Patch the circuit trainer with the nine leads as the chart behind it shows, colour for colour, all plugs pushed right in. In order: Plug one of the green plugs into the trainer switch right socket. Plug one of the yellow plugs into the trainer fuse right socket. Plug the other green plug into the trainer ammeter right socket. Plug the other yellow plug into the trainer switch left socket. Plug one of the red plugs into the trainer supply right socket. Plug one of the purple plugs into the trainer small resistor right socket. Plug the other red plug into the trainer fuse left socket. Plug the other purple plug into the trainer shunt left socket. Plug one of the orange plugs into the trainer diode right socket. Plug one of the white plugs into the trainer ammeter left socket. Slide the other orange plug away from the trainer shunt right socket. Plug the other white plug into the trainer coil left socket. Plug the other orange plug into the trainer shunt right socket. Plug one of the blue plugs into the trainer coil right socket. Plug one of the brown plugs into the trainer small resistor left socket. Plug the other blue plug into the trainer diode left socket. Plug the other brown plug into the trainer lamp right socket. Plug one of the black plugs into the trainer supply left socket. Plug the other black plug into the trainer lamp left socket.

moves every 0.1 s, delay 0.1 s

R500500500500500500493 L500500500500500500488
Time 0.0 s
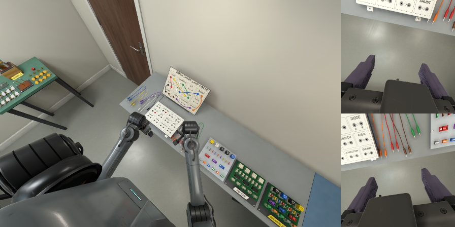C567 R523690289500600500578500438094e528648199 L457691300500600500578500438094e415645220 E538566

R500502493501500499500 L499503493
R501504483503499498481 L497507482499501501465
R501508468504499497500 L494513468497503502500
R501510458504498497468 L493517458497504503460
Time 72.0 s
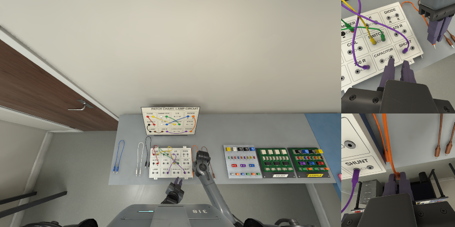C569 R549733221501586449600500501010e564645173 L512718215531582548584500446017e430629149 E500569

R494477515518496500500 L454475509490494506500
R493480516518496501500 L453481511489494507500
R493483517517496502500 L452488513488493507500
R492486518517497502500 L450494515487492507500
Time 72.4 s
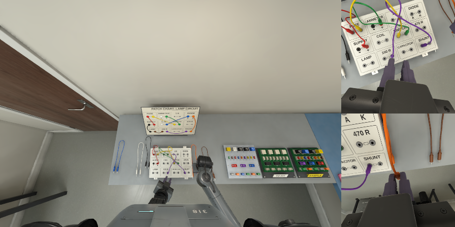C569 R546723228502596474600500507010e572639164 L493707218520591537588500453017e423623145 E500569

R492489518518497501500 L452501515486492507500
R491491518518496502500 L454506514485492507500
R491494519518496502500 L458511514484492506500
R490497520518497502500e486491483 L461515513484492506500
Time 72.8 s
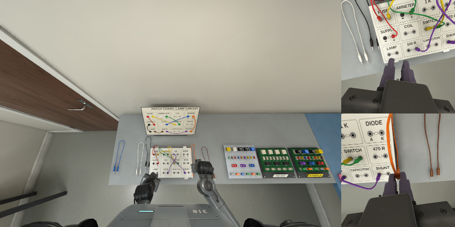C569 R542717236500600500599500512010e575635158 L471706224507598518593500463017e423626148 E500569

R492500520518496502500e484490483 L465519512484492505500
R491504519517496503500e490491486 L467522510484492505500
R492508518517496504500 L471524508484492504500
R492511518518496504500 L473526509484493504500
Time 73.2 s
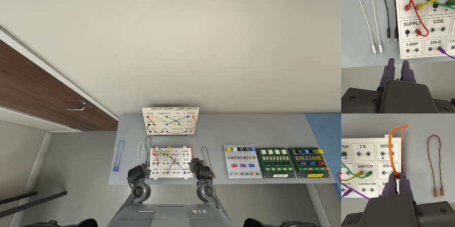C569 R538717244496596526598499518010e570632152 L456714229499600494597500475017e423637161 E500569

R492515515517496504500 L477528506484493504500
R493519514517497504500 L478530506484492503500
R495522512516497504500 L482531504484492502500
R496524509514497504500 L486532503484493502500
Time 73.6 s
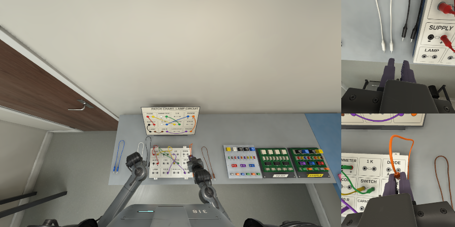C569 R535725252488584553597500523010e572632153 L444728233496594467599500488017e428646179 E500569

R498524506509498502500 L489532502485493501500
R499520502504499501500 L492529501486493501500
R500510500 L495522499489495501500
L496515499493497500500
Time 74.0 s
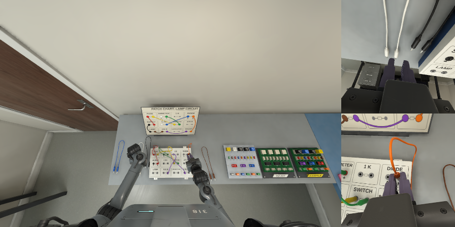C569 R534733255484577562597500526010e572635156 L440740233499585448600500498017e435650191 E500569

R500500500 L498508499
hold
hold
L499500499
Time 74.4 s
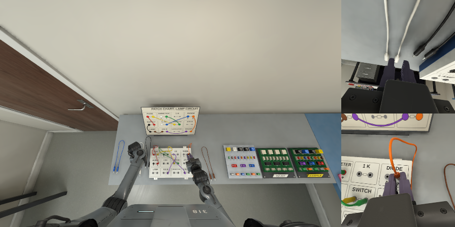C569 R534734254484577561597500526010e572635157 L439744233500582442600500501017e438651196 E500569

R500501500501500500500 L500502494497500500500
R500501500502500500500 L500503488493500500500
R500501500502500500500 L500504484490500500500
R500502500502500501500 L499505482489500500500
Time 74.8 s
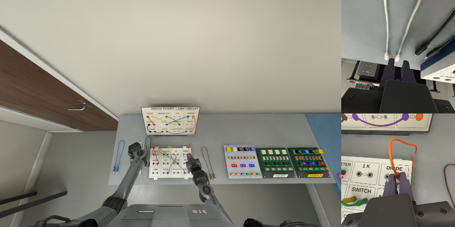C569 R534734255484576563597499526010e572635157 L439745230500579438600500500017e438651197 E500569

R500502500502500501500 L499509484490500500500
R501501500502500500500 L500513487493501500500
L501512493496501500500
L501510497499500500500
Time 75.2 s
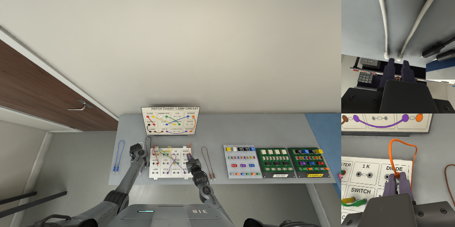C569 R534735255483574565597499526010e572635157 L439749223500569428600500500017e439651202 E500569

R499502500
R500504500
R500504500 L500500500
R500505500
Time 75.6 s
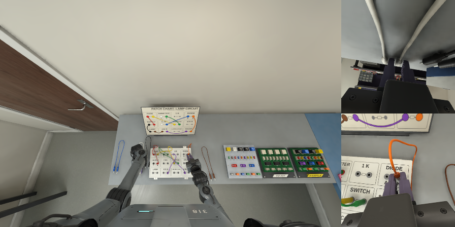C569 R534736254483574565597499526010e571635157 L439751223500568427600500500017e441651205 E500569

R500509499
R501512498
R501513496
R501514495
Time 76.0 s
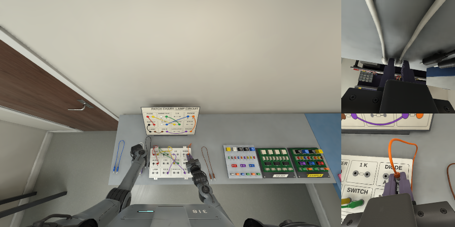C569 R534739254483573566597499526010e571636158 L439751223500569427600500500017e441651205 E500569

R501513495
hold
R501507497
R501504498497500499510 L499500499500500500483
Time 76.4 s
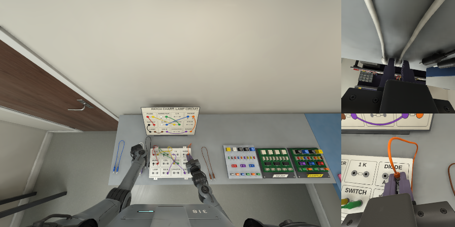C569 R534740254483572567597499526010e570637159 L439751223500569427600500500017e441651205 E500569

R501504498497500500507
hold
R501504498498500499500
hold
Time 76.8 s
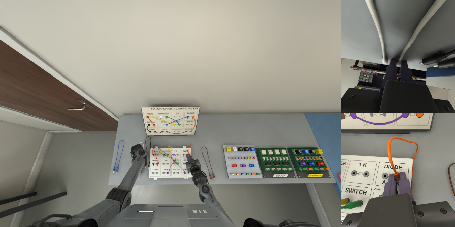C569 R534740254483573566597500526014e571637159 L439751223500569427600500500010e441651204 E500569

hold
hold
hold
R502490492 L500490501504500500500
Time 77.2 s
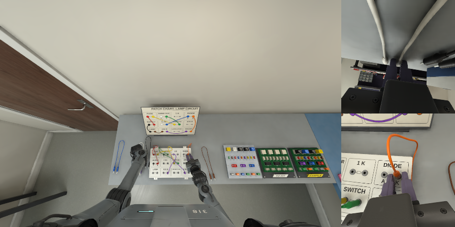C569 R534741254483574565597499526017e570637159 L439751223500569427600500500010e441651204 E500569

R504480484 L501479503509500500500
R506469477498500500500 L502472501513500501500
R507460478496501499500 L504466503516500500500
R508455478494503498500 L507463505518500500500
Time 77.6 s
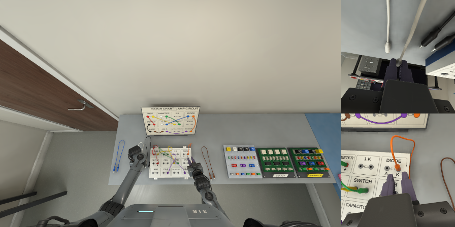C569 R536730247483575564597500526017e574631152 L439742224499579439600501500010e436650192 E500569

R508455476492504498500 L508464506518500500500
R510458474488504497500 L509465506518500500500
R512463474485505497500 L510465507519500500500
R511475475484506497500 L511467508519500500500e487486474
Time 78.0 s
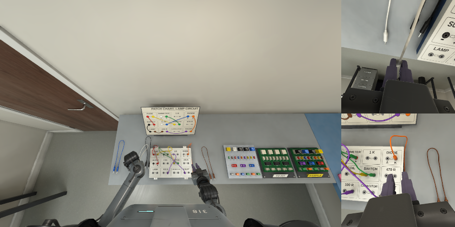C569 R540711236490585552598499520017e576617139 L443726227499593463600500500010e427644175 E500569

R510486478483507497500 L513468508519500500500
R508496481483507498500 L514470510519500500500
R507503483482507498500 L515473509518500500500
R508509485482506498500 L519475510518500500500
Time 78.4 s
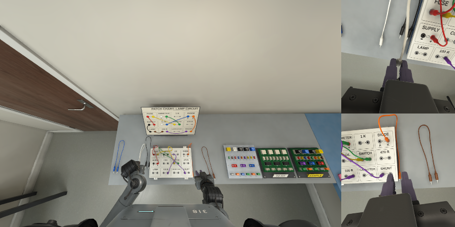C569 R544706226497596529599500510017e572612135 L449712230500600491600500500010e423638163 E500569

R506513486483506499500 L519477511519500501500
R505517486482507499500 L521479511519500501500
R504520487482507499500 L522482512519500500500e514475471
R503523490483506500500 L524486514520500500500e505479478
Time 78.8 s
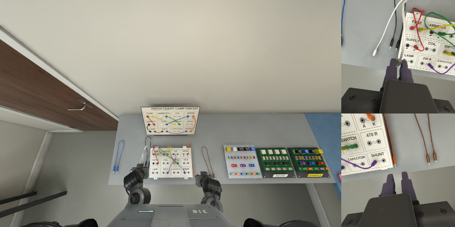C569 R547712220500600503600500500017e566619140 L458702235499598519600501500010e431630150 E500569

R504526490482506501500 L527491513520500500500
R504529490482506501500 L529498513519500500500
R503530492483506501500 L530505514519500500500
R502532492483506501500 L531517515518500500500
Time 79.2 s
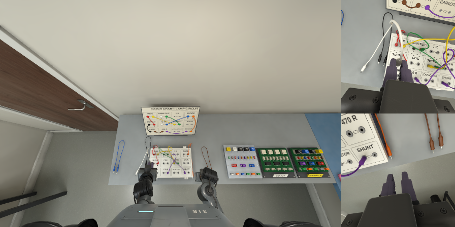C569 R548724215498597476600500491017e561630150 L469699241499589546600501501010e433624144 E500569

R501533492482506502500 L531530515517501500500
R501533494483506503500 L526540514514501500500
R500531495485506503500 L518546511510500500500
R499524495488505502500 L510549508507500500500
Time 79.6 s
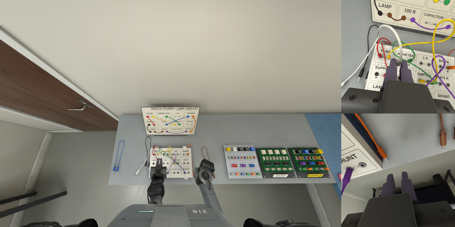C569 R549738212491587452598500481017e553640164 L482714247499576565600501501010e436629149 E500569

R500516497492503501500 L506548506504501499500
R500508498 L503539503
L500528502500500500500
R500500500500500500500 L501516505
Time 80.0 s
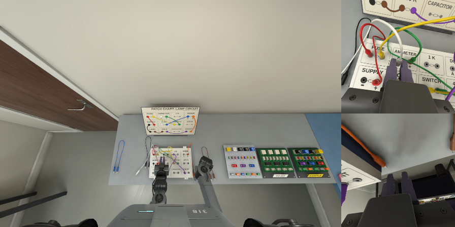C569 R548744211487582444597500478017e550644173 L484732249499572570600501500010e441637159 E500569

L503506510
L503500513
L503498511
hold
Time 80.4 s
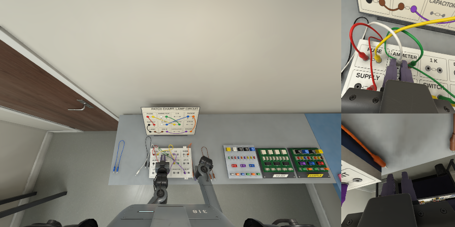C569 R548744211487582444597500478017e550644173 L485735254499572570600501500010e443639163 E500569

hold
L500500500
hold
hold
L500502500
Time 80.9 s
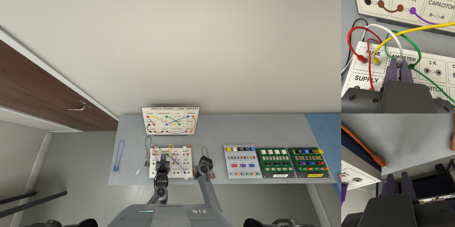C569 R548744211487582444597500478017e550644173 L485735255499572570600501500010e444640164 E500569

L500504500
L500505500
L500506500
L500509499
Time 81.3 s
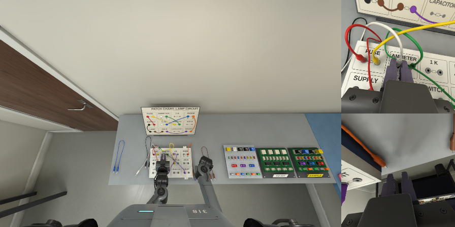C569 R548744211487582444597500478017e550644173 L485736255499572570600501500010e444640164 E500569

L500512498
L500513497
L500513496
L500511496
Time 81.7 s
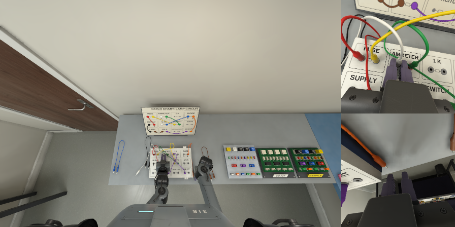C569 R548744211487582444597500478017e550644173 L486740254499570571600501501010e445641166 E500569

L500510496
L500507497
L500504499497500501510
L500503499497500500507
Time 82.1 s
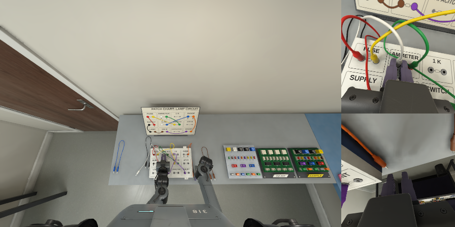C569 R548744211487582444597500478017e550644173 L486740254499570571600501501010e446641166 E500569

hold
hold
hold
hold
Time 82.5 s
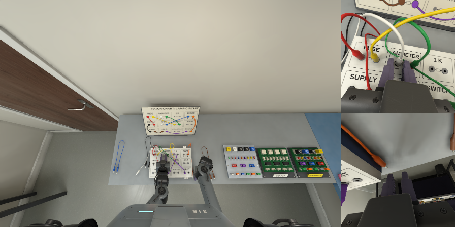C569 R548744211487582444597500478017e550644173 L486740254499571570600501501017e446641166 E500569

hold
hold
R501500500500496500503 L500491492
R501500500501491500504 L500481483500501500500
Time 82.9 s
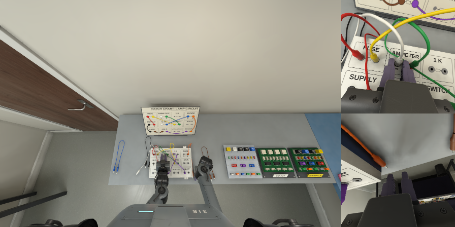C569 R548744211488582444598500478017e550644173 L486740254499572570600501501017e446641166 E500569

R502500500502487500500 L498469477497504501500
R502499501502484500506 L496460478494508501500
R501498501502482500500 L491456481491511501500e462481474
R501498501503482500500 L487457483489513501500
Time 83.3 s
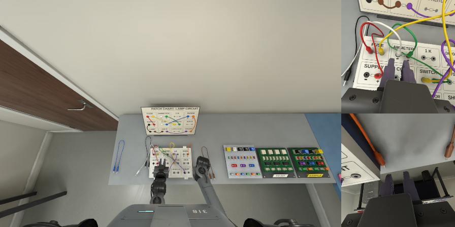C569 R549744212500584445600500500023e557644172 L484725245504576565600501492017e438635155 E500569

R501499501503482501500 L483462485487513502500
R502499502503482501504 L481468487486512503500
R502498503503482501500 L478475490486511503500
R501497503503482501500 L476482492486511504500
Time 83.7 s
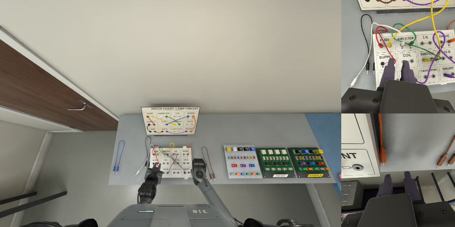C569 R550743212514586451596500528027e567644172 L477709238512588546596501473017e422627149 E500569

R500497503503482501500 L474490493485510505500
R501498503503482502504 L475496494484509506500
R501497503504482503500 L474503496484507507500
R500497503504482503500 L474508496484507507500
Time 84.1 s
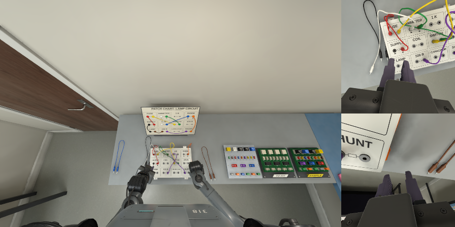C569 R550741213525589462583500556031e580643174 L464706235509598520591501458017e413628153 E500569

R500497503503482503500 L475512496484507508500
R499497504503482503505 L476516497484506508500
R499497504504483504500 L477521499484505509500
R500496503504483505500 L479525497484504509500
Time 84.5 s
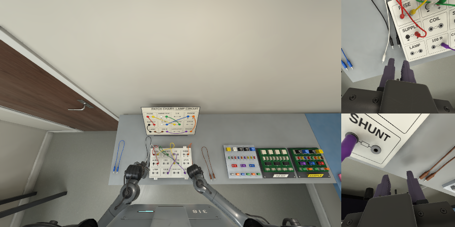C569 R550740215530592474567500575036e587642177 L454711234499600499587500450017e412632159 E500569

R498496503503483505500 L479528498485504510500
R498496503503483505505 L482531497484504510500
R498496504504483507500 L484534498484503510500
R498497504503483508500 L487536497485503509500
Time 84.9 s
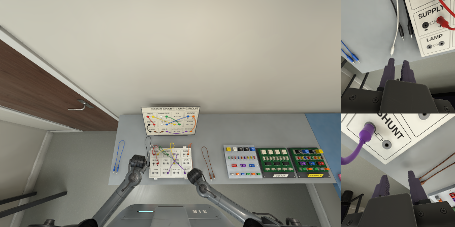C569 R549738216528595486545500589041e596639181 L446724233483596476584501445017e412640172 E500569

R497497502503484508500e511492495 L489537496486503509500
R496497503503485509500 L490536497486502510500
R496497502502485510500 L493528498489501508500
R496497503502485511500 L496519499493501505500
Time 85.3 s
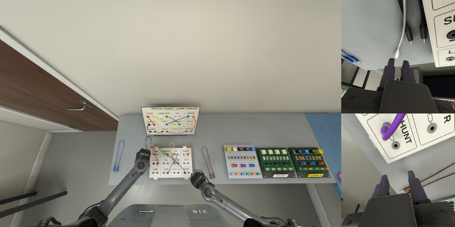C569 R548737218517598496522500598041e602636179 L441740231469585457581500442017e419647187 E500569

R495499502502487512500 L498510498
R495500501501489512500
R496500501501492510500
R497500501500495508500
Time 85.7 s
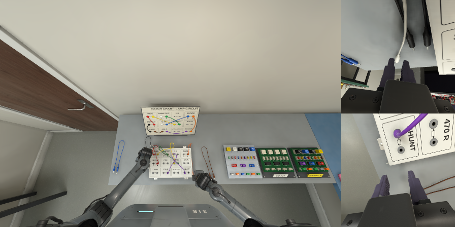C569 R546737218500600500503500600041e604631172 L440744231466582454581500441017e423649192 E500569

hold
hold
L499500500
hold
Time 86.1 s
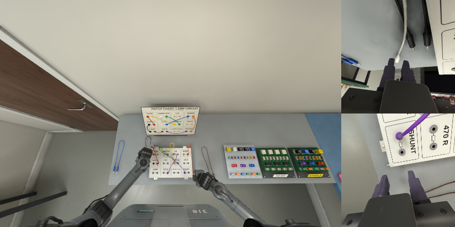C569 R545737219495600500500500600041e604630170 L440744231466582454581500441017e422649192 E500569

R500502500
R500510500
R500519500
R500526501
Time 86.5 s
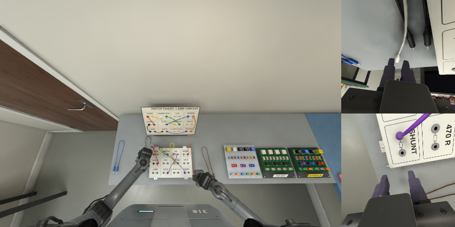C569 R545740219495600500500500600041e604631171 L440744231466582454581500441017e422649192 E500569

R500528501
R500524500
R500517499
R500509500
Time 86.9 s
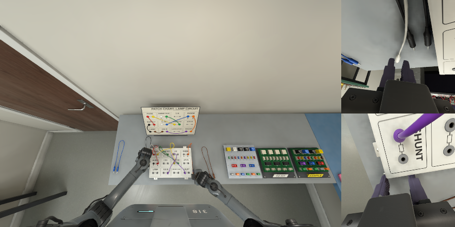C569 R545751219495600500500500600041e599635174 L440744231466582454581500441017e422649192 E500569

hold
R501501500500500500484
hold
hold
hold
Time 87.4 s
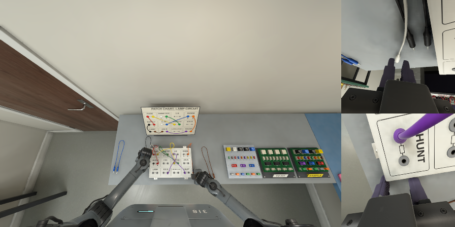C569 R545752219495600500500500600041e598636175 L440744231466582454581500441017e422649192 E500569

hold
R500502499500500500500
R501501499
R505501499500503500500
